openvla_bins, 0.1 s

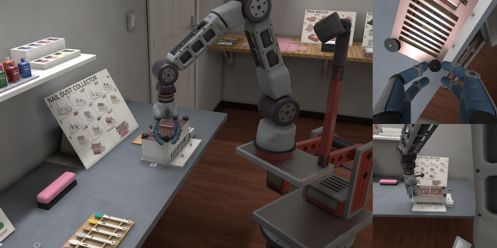R -72 54 1447, 0 91 40, 99 -7 15, 24, tips 18 -20 147, 18 21 147, -18 20 147, -18 -21 147. Base. Camera 1530, 0 -92 -40

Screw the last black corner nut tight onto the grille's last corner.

127 128 128 128 142 134 14 128 128 127 128 125 126 128 125 126 128 130 126 128 128 128
